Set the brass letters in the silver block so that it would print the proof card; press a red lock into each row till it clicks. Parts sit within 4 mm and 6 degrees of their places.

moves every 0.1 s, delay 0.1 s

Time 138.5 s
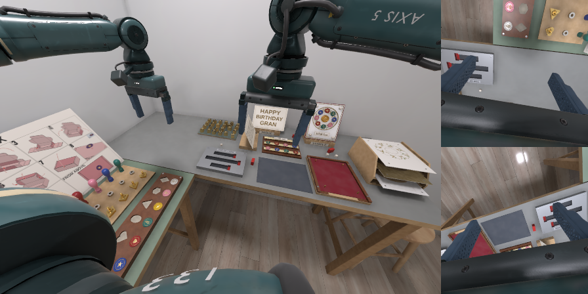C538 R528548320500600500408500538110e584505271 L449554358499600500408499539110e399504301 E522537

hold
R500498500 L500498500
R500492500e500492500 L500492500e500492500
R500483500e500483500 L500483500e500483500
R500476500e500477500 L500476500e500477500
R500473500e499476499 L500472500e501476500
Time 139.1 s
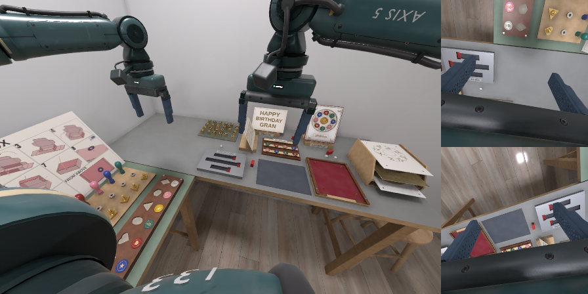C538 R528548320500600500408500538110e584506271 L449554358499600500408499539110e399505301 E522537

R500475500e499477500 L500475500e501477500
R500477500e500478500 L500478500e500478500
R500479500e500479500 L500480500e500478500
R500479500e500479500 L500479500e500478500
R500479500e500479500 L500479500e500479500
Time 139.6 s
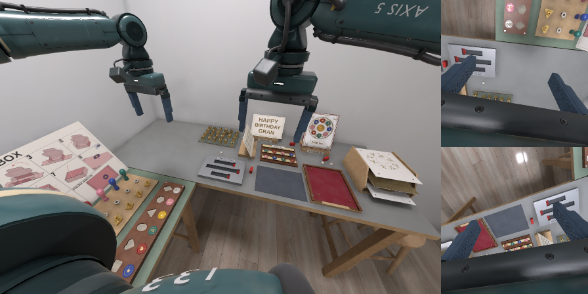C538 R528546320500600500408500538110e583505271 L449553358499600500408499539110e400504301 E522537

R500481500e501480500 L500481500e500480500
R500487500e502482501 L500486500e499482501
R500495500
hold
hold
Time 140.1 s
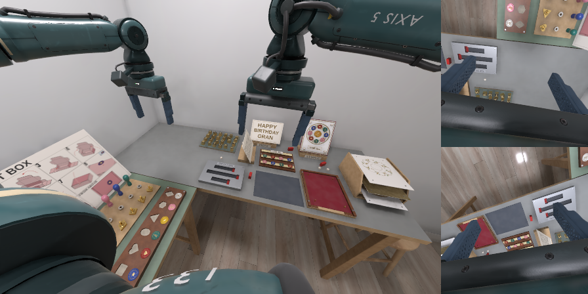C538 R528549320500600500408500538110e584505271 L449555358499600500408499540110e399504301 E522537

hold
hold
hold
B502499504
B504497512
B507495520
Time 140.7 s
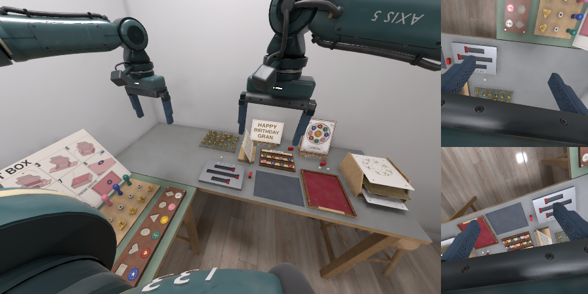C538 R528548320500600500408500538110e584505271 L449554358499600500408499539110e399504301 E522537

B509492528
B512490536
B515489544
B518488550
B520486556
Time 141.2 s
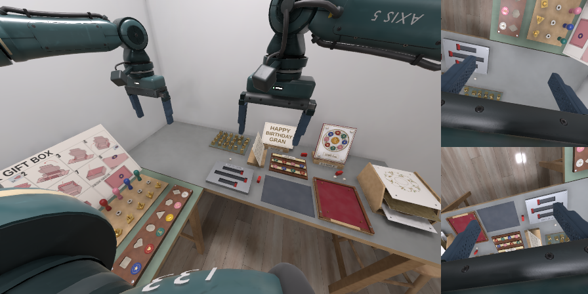C538 R528548320500600500408500538110e584505272 L449554358499600500408499539110e399504301 E522537

B522484562
B524483567
B525482572
B527481576
B528481579
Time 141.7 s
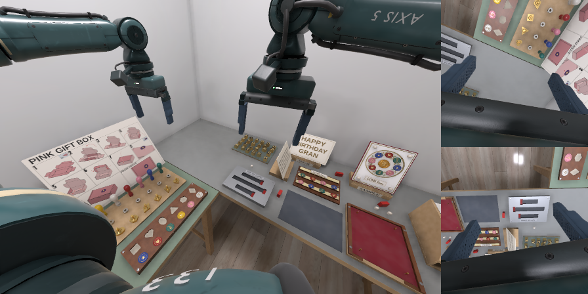C538 R528548320500600500408500538110e584505271 L449554358500600500408499539110e399504301 E522537

B530480583
B530480584
B530479586
B530479586
B530479584
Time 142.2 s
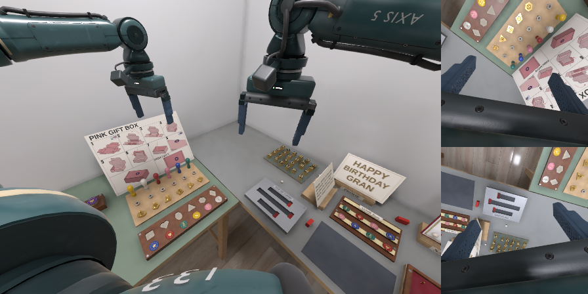C538 R528548320500600500408500538110e584505275 L449554358500600500408500539110e398504299 E522537

B530479584
B530480582
B529481580
B527482577
B525482572
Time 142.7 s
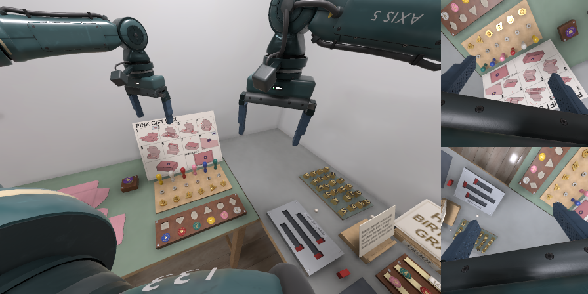C538 R528548320500600500408500538110e584505271 L449554358500600500408500539110e399504301 E522537

B523483566
B522484561
B519486555
B517488548
B514490542
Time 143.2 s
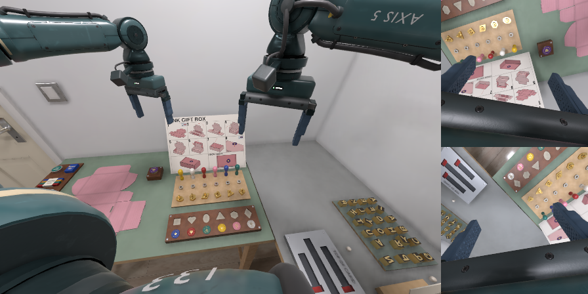C538 R528548320500600500408500538110e584505273 L448554358500600500408500539110e399504300 E522537

B512491534
B509493527
B507495519
B504497511
hold
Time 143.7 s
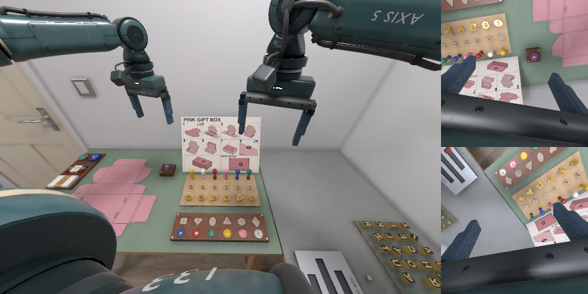C538 R528548320500600500408500538110e584505271 L449554358500600500408499539110e399504301 E522537

hold
hold
hold
hold
E495501
E477504
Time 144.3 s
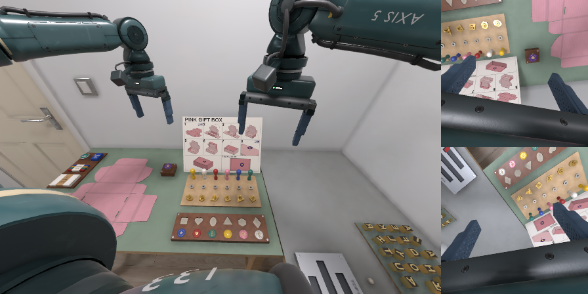C538 R528548320500600500408500538110e584505271 L449554358499600500408499539110e399504301 E522537

E447510
E412516
E382522
E362525
E353527
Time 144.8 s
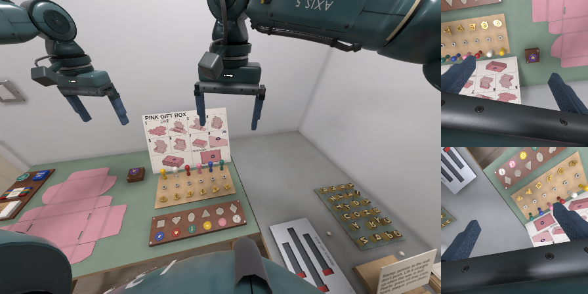C541 R499547324500600500400500509110e567504295 L412553337499600500401499510110e382503268 E505541

E358526
E377523
E407517
E444510
hold
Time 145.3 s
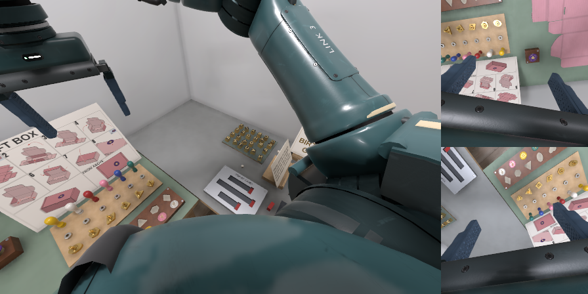C548 R436544303500600500418500443110e507501324 L362550256500600500418499443110e383500184 E464548

hold
hold
hold
hold
hold
R509509511500508500500
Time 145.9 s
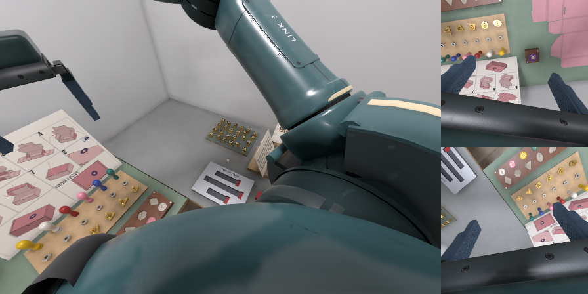C549 R430544297500600500424500435110e498500325 L360550243500600500423499436110e388499174 E459549

R519519523500517500500
R528527534500524500500
R533531538500528500470
R535533541500530500500
R535534541500530500500e543511521
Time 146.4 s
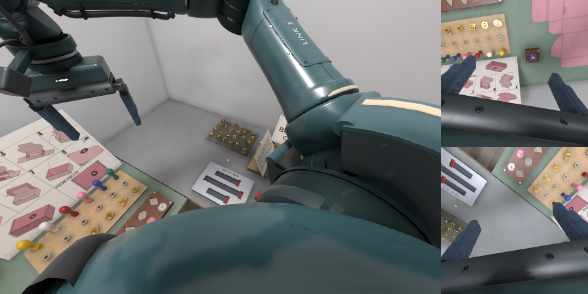C549 R442556311500600500405500467105e510504335 L360550243500600500423500436110e388500173 E459549

R536534542500531500500
R536534542500531500500
R536534542500531500500
R536534542500531500500
R536535543500531500500
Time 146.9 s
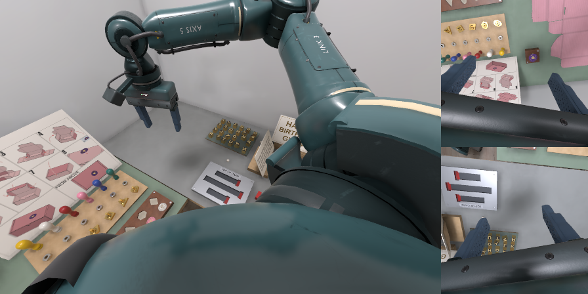C549 R462574333500600500403500523080e533512344 L360550243500600500423500436110e388499173 E459549

R536535543500531500500e536515503
R536534542500531500500
R536533542500531500500
R535534541500530499500
R535535541500530499500
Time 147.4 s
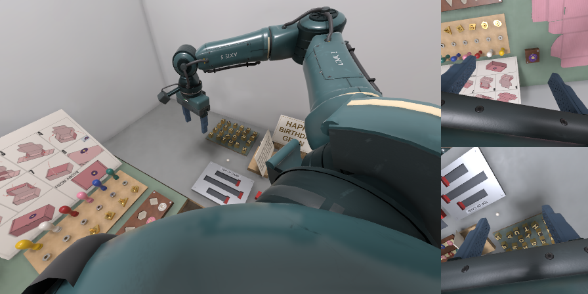C549 R481592355500600499431500572080e553522345 L360550243500600500423500436110e388499174 E459549

R530533536501526500500
R525531529501522500500
R516524519501514500500
R508517510500507500500
R503508504
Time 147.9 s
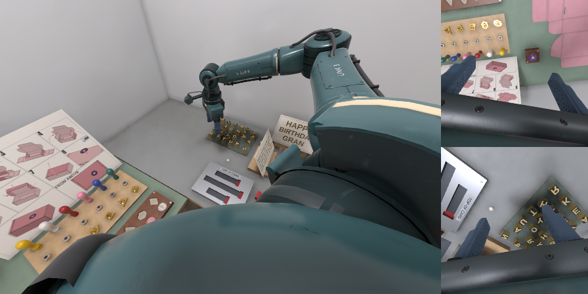C549 R494608369500600500464500593080e561530345 L360549243500600500423499436110e388499173 E459549

R500502501
Re499496500
hold
hold
R506509508
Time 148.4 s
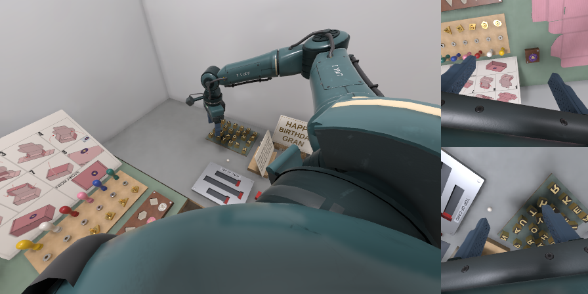C549 R494609370500600500464500593080e561530345 L360550243500600500423499436110e388499174 E459549

R513517517
R520525524
R522529528500500500460
R524531530500499500460
R523531530501499500460
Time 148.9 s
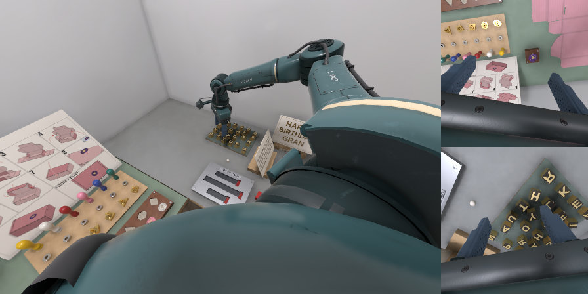C549 R504622382500600499464501593066e561536345 L360550243500600500423499436110e388500174 E459549

R519530525501500500461
R515527519
R509521512
R504514506
R501506502
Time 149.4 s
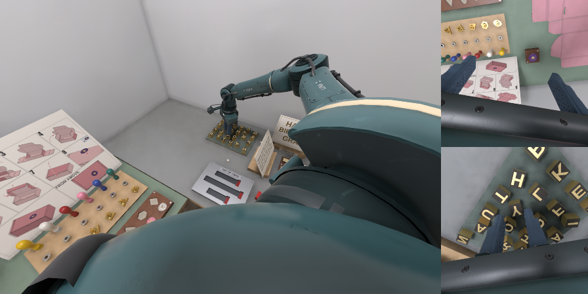C549 R511634391500600500464500593027e558542346 L360550243500600500423499436110e388500173 E459549

R501502501
hold
R500500500500499500500
hold
R500500500500500500500
R500501500
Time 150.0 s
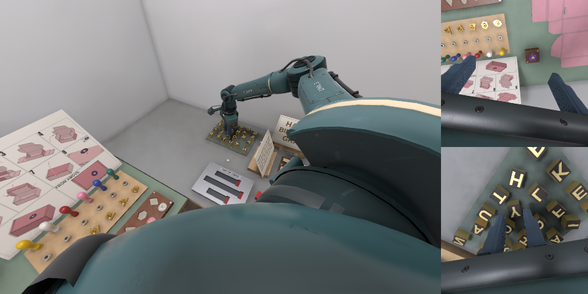C549 R511635391500600500463500593027e558543346 L360550243500600500423499436110e388500174 E459549

R500509500500500500500
R500517500500499500500
R501520500
R500517500
R500510500
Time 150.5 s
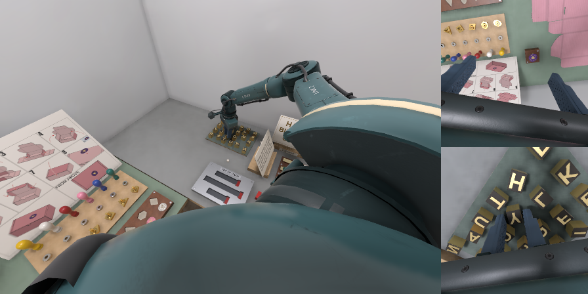C549 R512642391500600500462500593027e556546346 L360550243500600500423499436110e388500173 E459549

R500503500
hold
R500500500500500500473
R500500500
hold
hold
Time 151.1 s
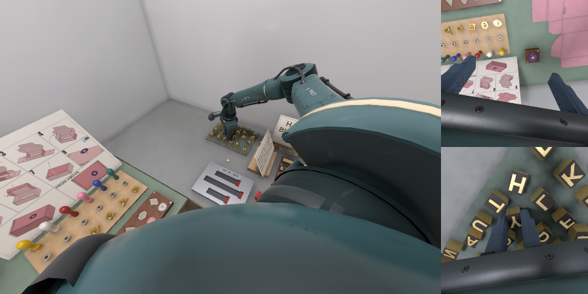C549 R511643391500600500462500593020e555547346 L360550243500600500423499436110e388500173 E459549

hold
hold
R500483500e505486500
R500467497500499500500e512480500
R495469485500495500500e516482498
R489483470500491500500e513487498
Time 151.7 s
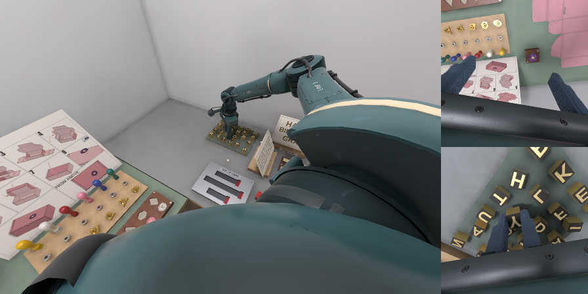C549 R511635390500600500461500592019e557543346 L360550243500600500423499436110e388500173 E459549

R484493457500487500500
R482497450500485500500
R480499445500483500500
R480501443499483500500
R479500442499483500500
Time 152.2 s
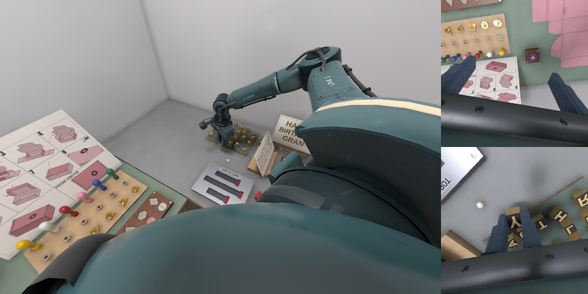C549 R502632366500600501439499579019e563538345 L360550243500600500423499436110e388499174 E459549

R479500442500482500500
R480501444500483500500e481498505
R481502445499484500500
R483504453499486500500
R486507461500488500500
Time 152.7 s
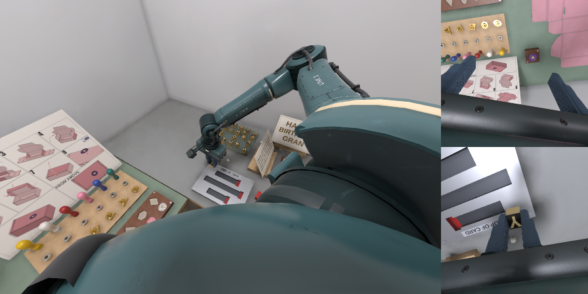C549 R491633336500600500418500557019e555537346 L360550243500600500423499436110e388499174 E459549

R491509475500492500500
R495509487500496500500
hold
R500502499
hold
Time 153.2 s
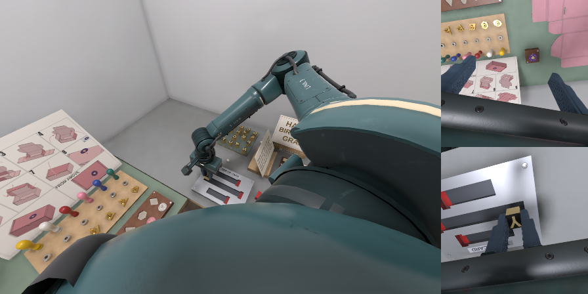C549 R488636327500600500412500548019e547541347 L360550243500600500423499436110e388499173 E459549

hold
R498506501494500502500
R496512501490500504500
R497511502493500503500
R499506502
R500503501
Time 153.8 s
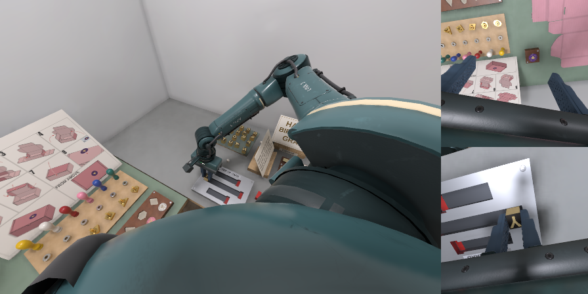C549 R487640327496600491412501548019e549543347 L360550243500600500423499436110e388500173 E459549

R501502502501500500500
R501503501504500498500
R500504500506500497500
R500505500506500497500e491506500
R499505500505500498500e494510499
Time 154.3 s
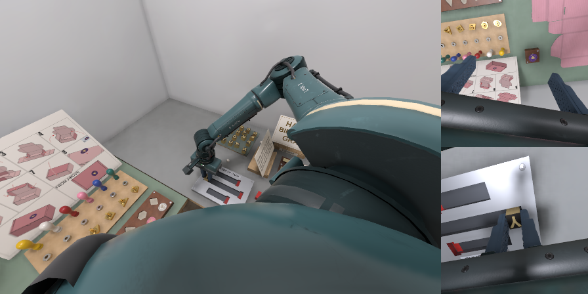C549 R487642328499600497412500548019e546544347 L360550243500600500423499436110e388500174 E459549

R499503500e495507499
R498501500501500499500e497503500
hold
R499501500
hold
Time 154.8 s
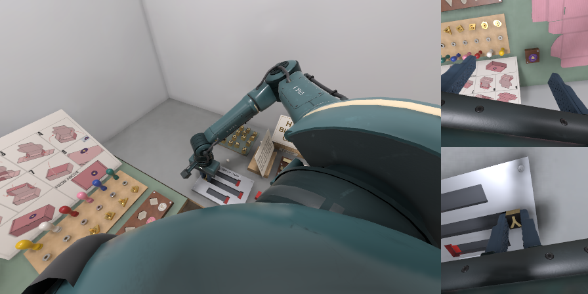C549 R486643328501600501412501548019e545546347 L360550243500600500423499436110e388499174 E459549

hold
R500501500500500500510
R500501500500500500506
hold
hold
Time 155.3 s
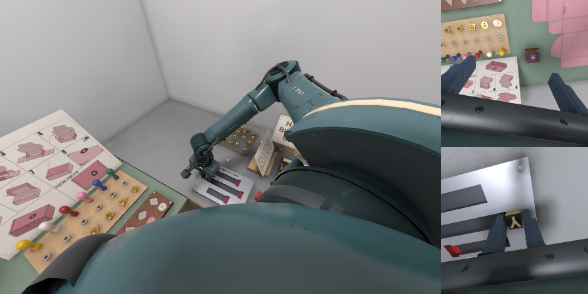C549 R486643328501600501412501548025e545546347 L360550243500600500423499436110e388499174 E459549

R500498500
R500488500
R502479502500502500500
R511479514500512500500
R521485528499524500506
R531490541500535501500
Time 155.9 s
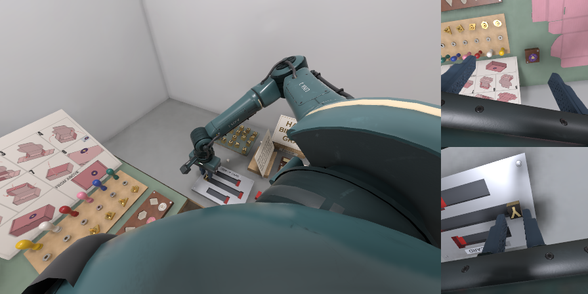C549 R489636332501600500418500558025e553542347 L360550243500600500423500436110e388499174 E459549

R536493548500541501500e542494490
R538495551500544500500e538493489
R539496552500545500495
R539497551500545500500
R539497550500544500500
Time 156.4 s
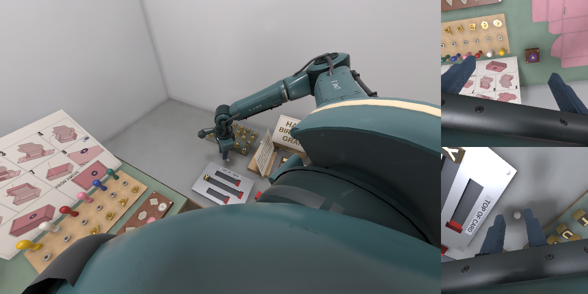C549 R506633354500600500474500596026e570540342 L360550243500600500423499436110e388500174 E459549

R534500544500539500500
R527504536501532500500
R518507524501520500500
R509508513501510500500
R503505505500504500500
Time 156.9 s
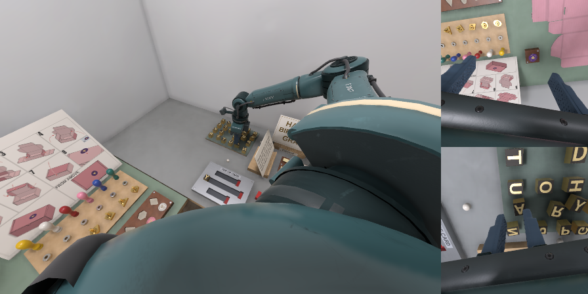C549 R523634375500600500536500593026e577541339 L360550243500600500423499436110e388500173 E459549

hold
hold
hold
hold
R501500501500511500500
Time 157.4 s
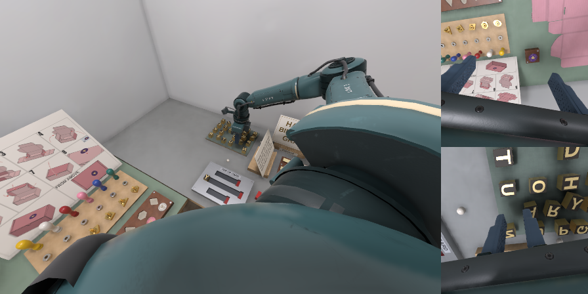C549 R523635376500600500540500592026e576541339 L360550243500600500423499436110e388499174 E459549

R502501503500523500500e500497500
R504501504500533500500
R504500504500539500504
R505500504500542500500
R505500505500543500500
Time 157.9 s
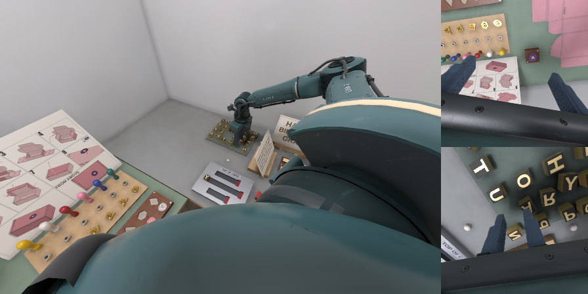C549 R525635377500600500575500566030e576541339 L360550243500600500423499436110e388500173 E459549

R504500505500544500500
R504500505500544500500e499498501
R504500504500542500500
R504500505500538500500
R504500504500531500500
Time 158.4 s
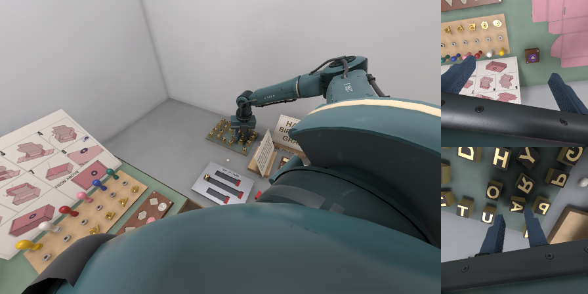C549 R527635380500600500600500494030e576541339 L360550243500600500423499436110e388499174 E459549

R502500502500522500500
R501500501500511500500
R500500500500503500500
R500500500
hold
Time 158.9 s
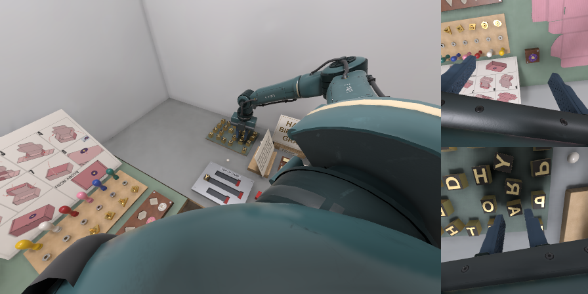C549 R528635381500600500592500461030e576541339 L360549243500600500423499436110e388499174 E459549

R500502500
R500509499
R501516499
R501519500
R500517500
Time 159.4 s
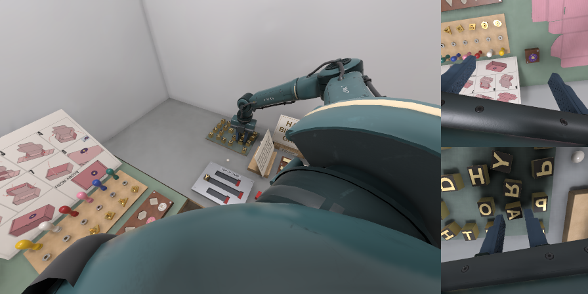C549 R528639381500600500592500461030e575542339 L360549243500600500423499436110e388499174 E459549

R499510500
hold
hold
R500500500500500500470
hold
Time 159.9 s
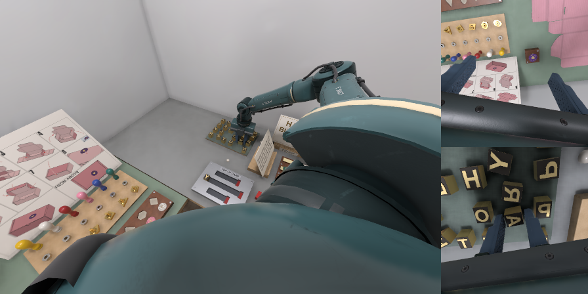C549 R528643381500600500592500461029e573544340 L360549243500600500423499436110e388499174 E459549

hold
hold
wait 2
R500482500
R499467498500498500500
R492469487500490501500
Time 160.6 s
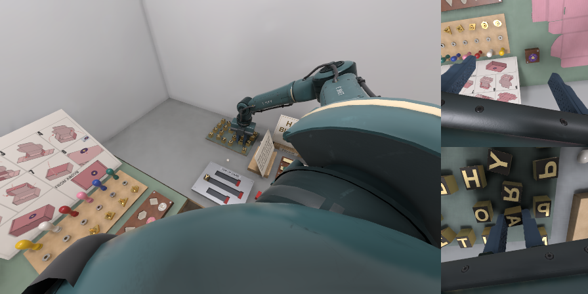C549 R528641380500600500592500461023e574543339 L360549243500600500423499436110e388499173 E459549

R484484473500481500500e507492497
R476493462500472500500e501493500
R472497455500467500500e496497502
R470500451500464500500
R469500450500463500500
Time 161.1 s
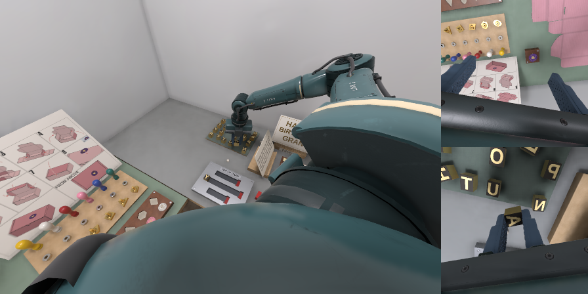C549 R519632366500600500600500498023e578539338 L360550243500600500423499436110e388499173 E459549

R468500450499462500500
R468500449499462499500
R469501449500463499500e471502512
R470502451500465500500e467502512
R474504458500469500500e466501511
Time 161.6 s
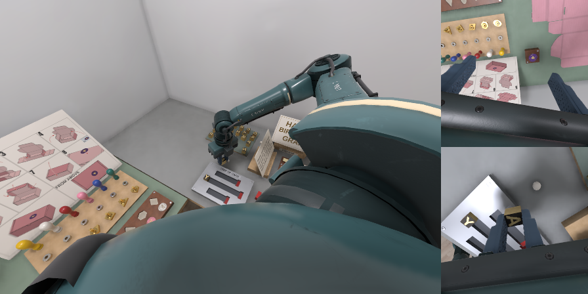C549 R502632340501600500578499562023e567541343 L360550243500600500423499436110e388500173 E459549

R479507467499475500500
R486508479499485500500
R494509489500493501500
R498505496500497501500
hold
